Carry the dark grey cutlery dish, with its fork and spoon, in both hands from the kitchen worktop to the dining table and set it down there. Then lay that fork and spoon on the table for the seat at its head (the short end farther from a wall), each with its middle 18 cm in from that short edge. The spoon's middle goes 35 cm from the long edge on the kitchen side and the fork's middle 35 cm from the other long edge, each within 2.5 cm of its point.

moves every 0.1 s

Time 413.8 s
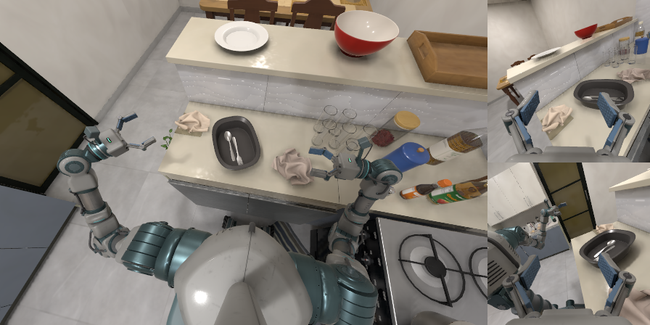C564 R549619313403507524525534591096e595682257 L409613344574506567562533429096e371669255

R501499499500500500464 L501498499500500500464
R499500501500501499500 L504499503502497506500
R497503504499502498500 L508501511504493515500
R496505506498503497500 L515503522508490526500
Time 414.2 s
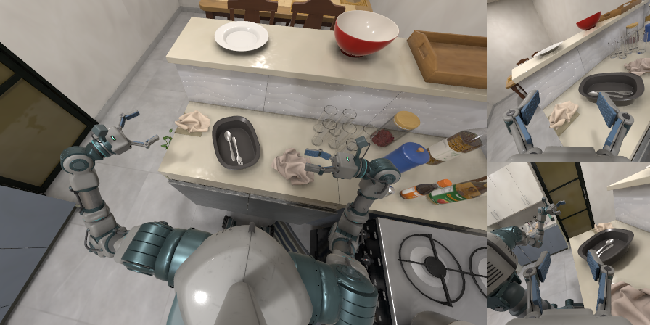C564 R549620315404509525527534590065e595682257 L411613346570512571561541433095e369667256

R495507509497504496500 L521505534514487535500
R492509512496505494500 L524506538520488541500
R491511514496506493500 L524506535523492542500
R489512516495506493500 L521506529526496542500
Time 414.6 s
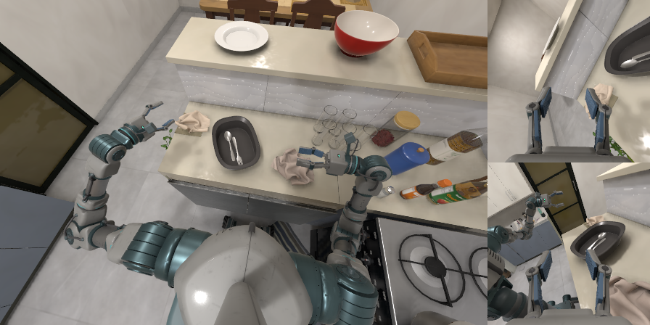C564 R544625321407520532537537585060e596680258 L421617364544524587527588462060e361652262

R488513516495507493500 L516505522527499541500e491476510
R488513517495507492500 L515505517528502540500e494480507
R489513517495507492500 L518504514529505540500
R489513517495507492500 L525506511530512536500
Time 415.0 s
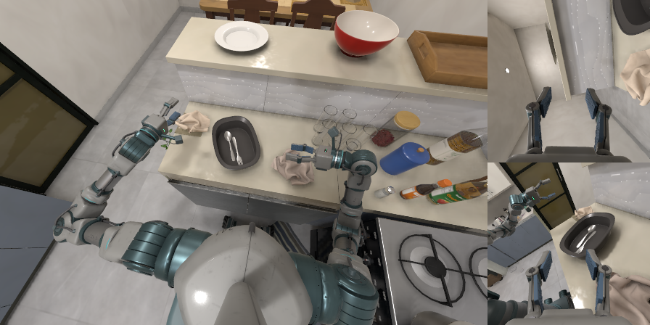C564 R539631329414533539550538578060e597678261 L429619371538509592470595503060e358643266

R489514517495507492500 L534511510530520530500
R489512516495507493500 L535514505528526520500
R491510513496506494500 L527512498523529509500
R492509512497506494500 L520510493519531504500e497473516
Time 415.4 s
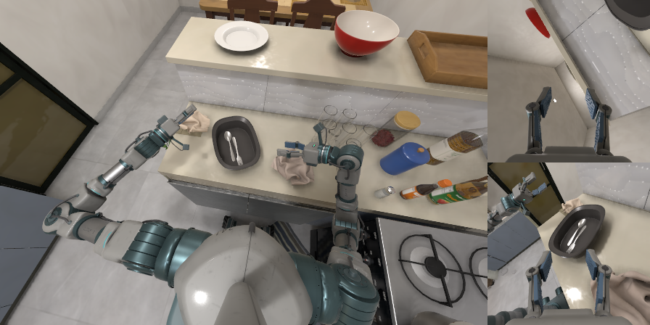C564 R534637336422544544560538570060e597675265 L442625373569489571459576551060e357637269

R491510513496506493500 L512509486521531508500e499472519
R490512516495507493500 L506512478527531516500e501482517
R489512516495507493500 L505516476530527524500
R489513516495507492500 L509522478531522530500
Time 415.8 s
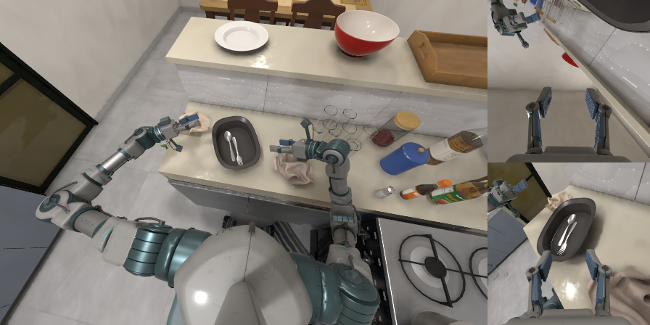C564 R530643343432556547571536561060e595673271 L446632365595493532473537589060e357629276

R489512517495507492500e487493518 L513523483532519533500
R489513516495507492500e486494518 L515523488531517534500
R489513516495507492500 L514522491531517535500
R489513517495507492500 L512521491530518536500
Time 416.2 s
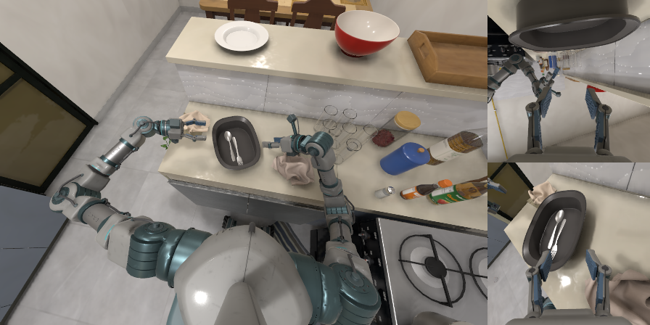C564 R524649351444567548581531550060e590670279 L452642361594532511494482598060e361631284

R489512517495507492500 L510519493528518536500
R489512516495507492500 L509519494528518536500
R489512516496507492500 L508519495527519537500
R489512516496507492500 L507519495526520538500
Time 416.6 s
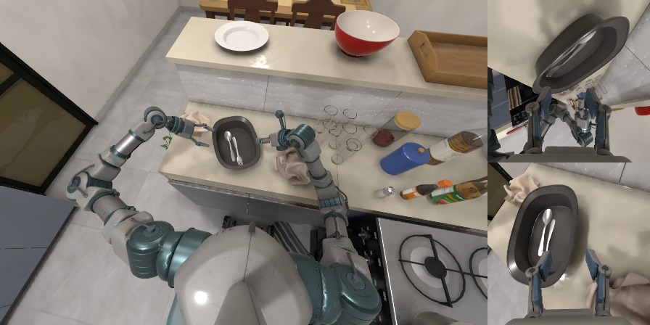C564 R519655359458577548589524539060e583666286 L456651358568573510539453580060e366632294

R489512516495507493500 L506517496525520538500
R490512516495506493500 L506516497524520537500
R491510514496506493500 L506515497524520537500
R492509512497505494500 L506514497524520537500
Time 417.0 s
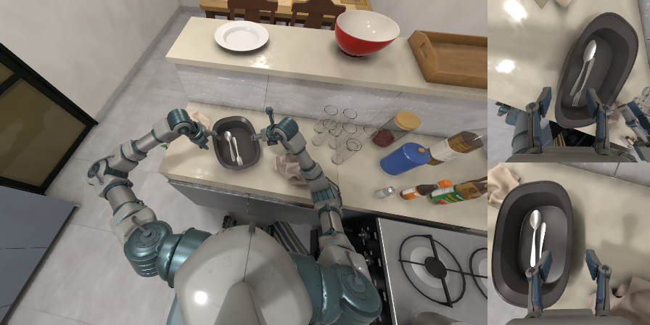C564 R514661366471584545594517529060e576661292 L458659357525593526582465545060e376633306

R494507508497504495500 L505510497520517531500
R495504506498503496500 L505507497516514525500
R497502503499502498500e496493505 L503504498510508515500
hold
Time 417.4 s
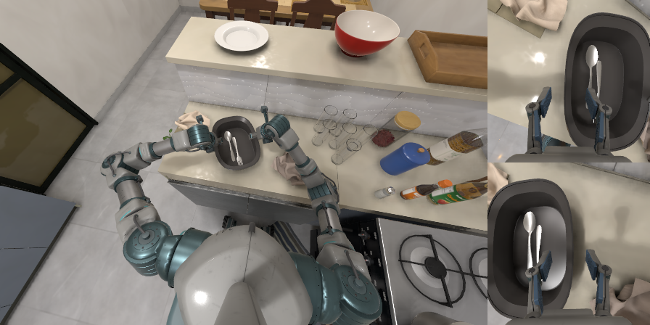C564 R512663369476587543596514525060e572658295 L459663357503590543596486525060e384635313

R500498499 L500499499500500501500
hold
L501498499
hold
R501498498 L501498498
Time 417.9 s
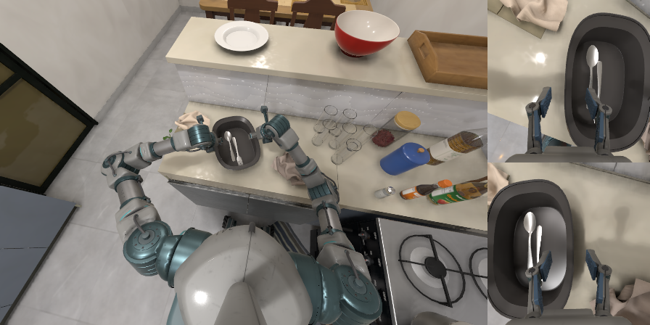C564 R512663369476587544596514525060e572658296 L459663357502591542596486525060e384634313

R502497498 L502497497
R502497498
hold
hold
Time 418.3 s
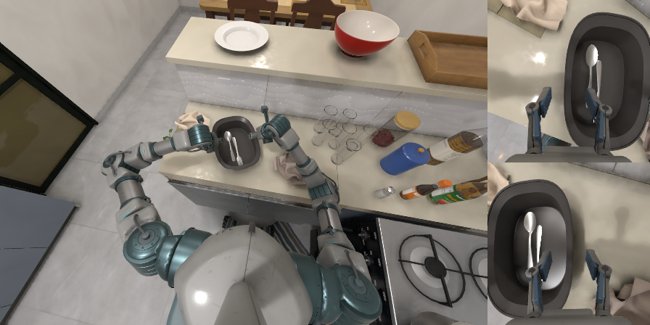C564 R513663369476587544596514525060e573658296 L460662356502591542596486525060e384634314

R499505502500501500500 L501506504500501500500
R497511506500502500500 L501514508500502500500
R495517509 L501520511
R494520511500501500500 L501521511500501500500
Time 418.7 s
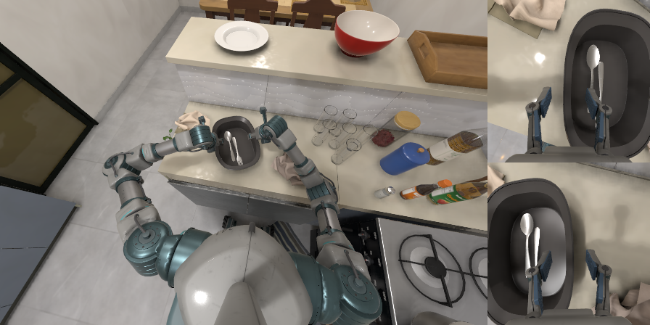C564 R511668372477587544596514523060e571659295 L460668360503591542596486523060e384637313

R495519509 L501519509
R497514506 L501515506
R499506503 L501507503
R500501500
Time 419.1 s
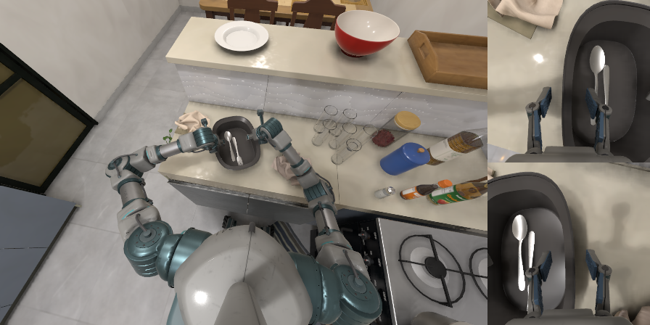C564 R510674375477587544596514523060e569660295 L460675363503591542596486523060e385639312

hold
hold
R501498499500500500460 L501498499500500500460
R501498499500500500460 L501498499500500500460
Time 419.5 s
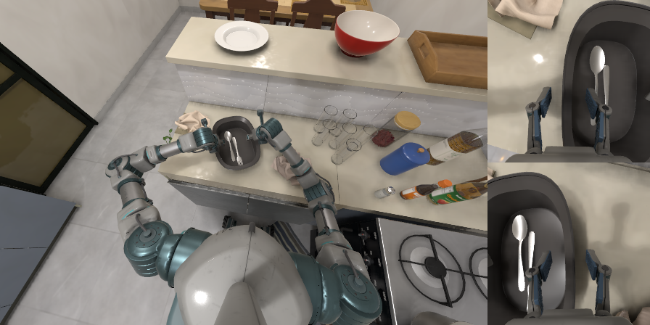C564 R510675375477587544596514523057e569660295 L460675363503591542596486523059e385639312

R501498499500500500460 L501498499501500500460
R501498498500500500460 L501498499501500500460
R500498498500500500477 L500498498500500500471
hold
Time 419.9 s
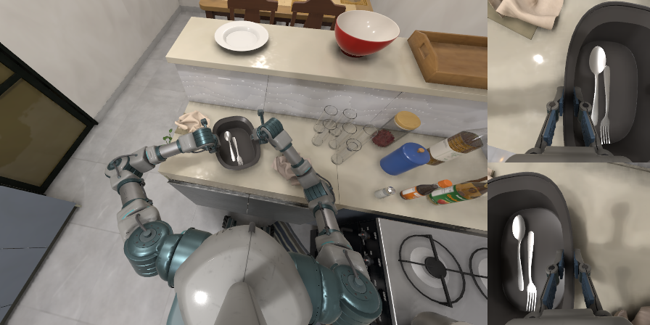C564 R510674375477587543596514523014e569660295 L460675363503591542596486523014e384639312

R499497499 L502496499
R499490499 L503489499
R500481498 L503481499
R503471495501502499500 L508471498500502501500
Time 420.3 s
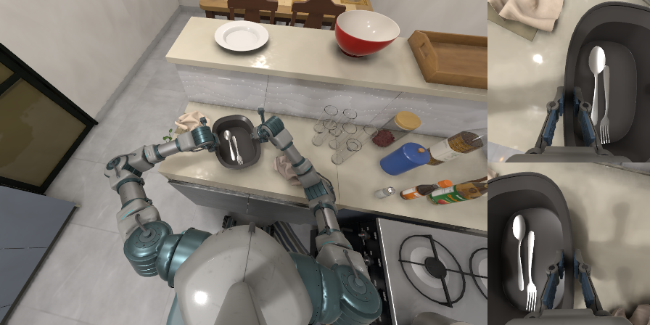C564 R510671375476587543596515523014e570659296 L460672363504591542596485522014e384638312

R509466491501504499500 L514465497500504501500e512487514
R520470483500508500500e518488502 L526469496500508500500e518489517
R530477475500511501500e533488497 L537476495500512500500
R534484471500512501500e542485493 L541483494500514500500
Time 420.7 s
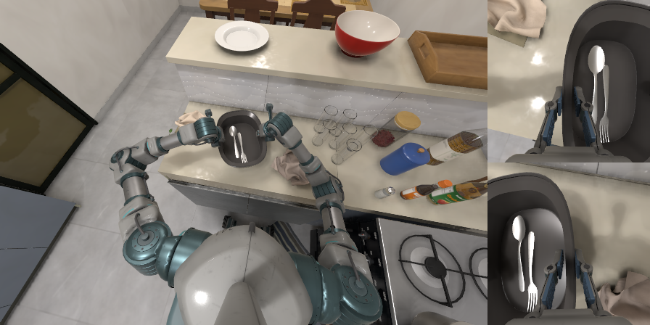C564 R519660369482587546598514512019e579654296 L469660362508591541598486512019e392634319

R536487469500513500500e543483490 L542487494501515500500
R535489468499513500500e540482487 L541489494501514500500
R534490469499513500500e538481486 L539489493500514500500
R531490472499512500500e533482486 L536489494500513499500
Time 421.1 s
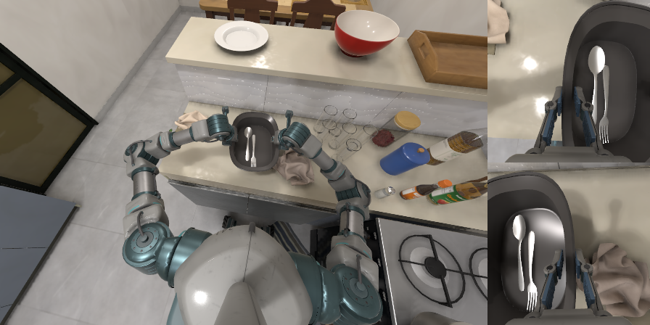C564 R533656358491587549599514494019e597647290 L482657360515591540599487494019e402633325

R527491476499511500500e528484487 L531492495500511499500
R520492481500508500500e522484489 L524492496501508499500
R513495487500505500500e514489492 L517494496500506500500
R506496492499503500500 L510495497500503500500
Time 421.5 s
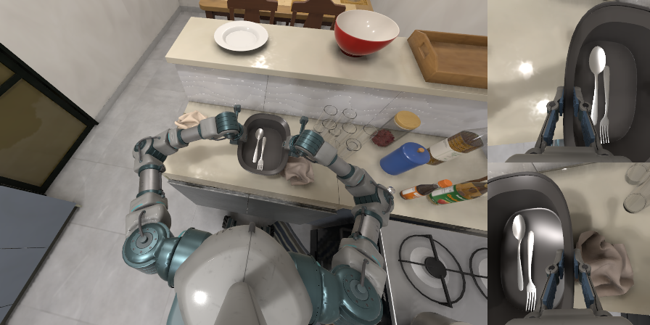C564 R544654349497587550597515480014e607641284 L493654359521591536597486479014e408633328

hold
L501498498
hold
R498498499
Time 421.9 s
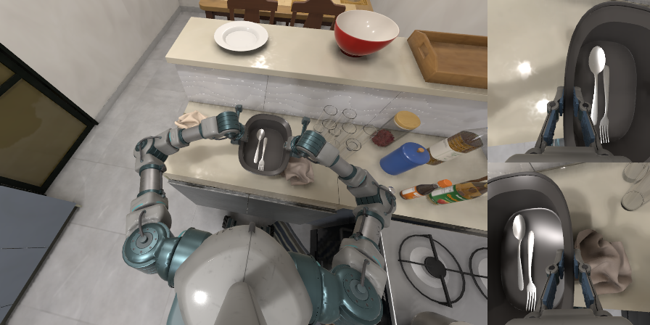C564 R545653348497587550597515479014e607641283 L494654359522591536597485478014e408633328

B500502500
B500507500
B500512500
B500517500
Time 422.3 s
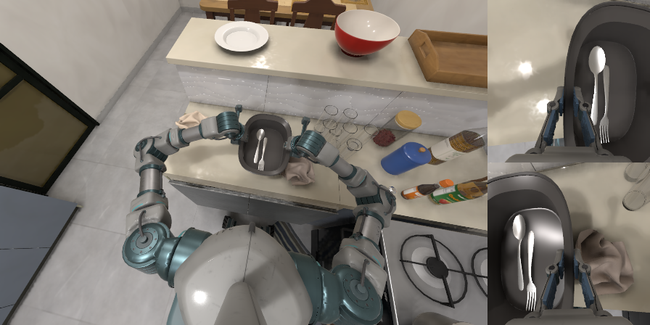C564 R544654348497587550597515479014e605641284 L493654359521591536597486478014e406633329

B499522501
B499527501
B499531500
B499535500
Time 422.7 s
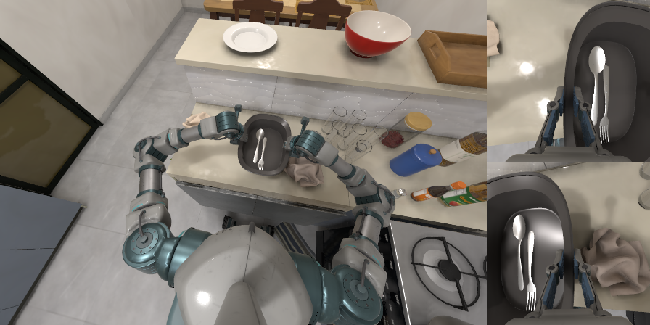C564 R543653348497587550597515479014e605641284 L493654359522591536597485478014e406633328

B499538500
B499543501
B499547501
B499551500
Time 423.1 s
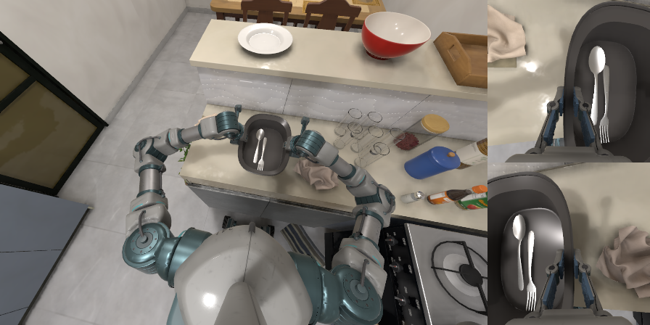C564 R543654348497587550597515479014e605641284 L493654359522591536597485478014e406633328

B499554500
B499558501
B499561501
B499563501
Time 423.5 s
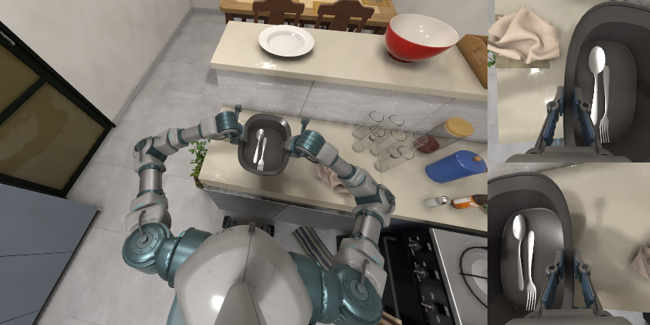C564 R544653348497587550597515479014e606641284 L493654359522591536597485478014e406633328

B498566501
B498568501
B498570501
B499571501
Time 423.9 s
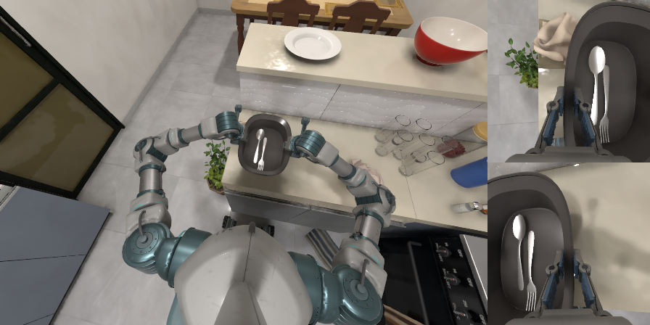C564 R544653348497587550597515479014e602641285 L493654359522591536597485478014e403633329

B499573500
B498575500
B498575501
B498576501
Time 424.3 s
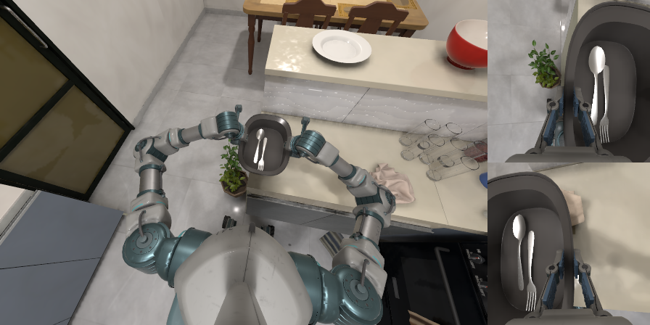C564 R544654348497587549597515479014e602641284 L493654359522591536597485478014e403633329

B498576501
B498574501
B498574501
B499573501
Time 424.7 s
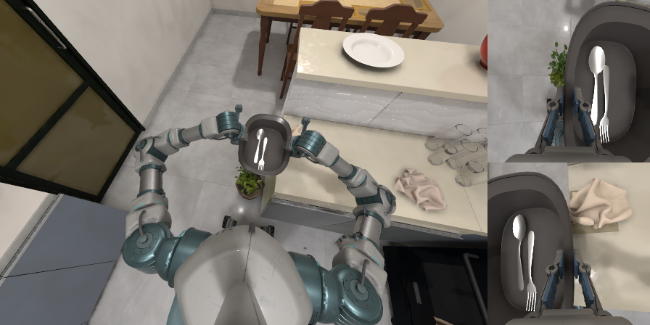C564 R545653348497587549597515479014e608641283 L494654359522591536596485478014e408633328

B499573501
B498570501
B498570501
B499567501
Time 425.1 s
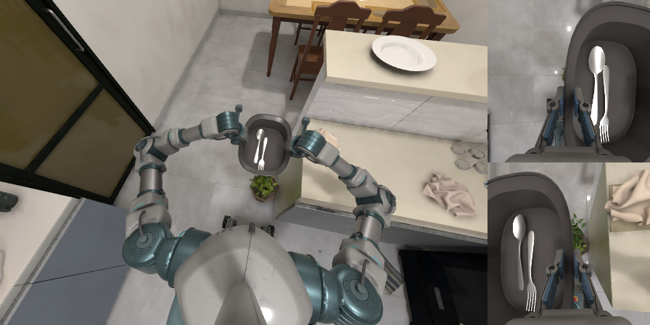C564 R545653348497587549597515479014e608641283 L494654359522591536596485478014e408633328

B499564501
B498561500
B498559500
B499556501
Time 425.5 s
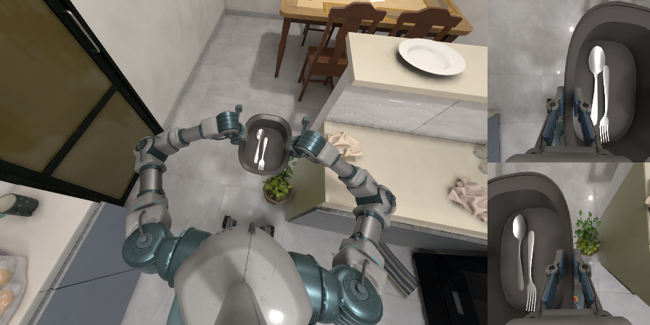C564 R545653348497587549597515479014e608641283 L494654359522591536596485478014e409633328

B499553501
B499548501
B499544501
B499540500
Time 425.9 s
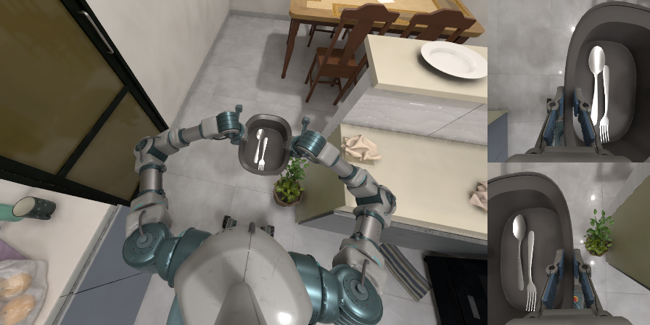C564 R545653348497587549597515479014e609641283 L495654359522591536596485478014e410633328

B499536500
B499531500
B500528501
B500523500
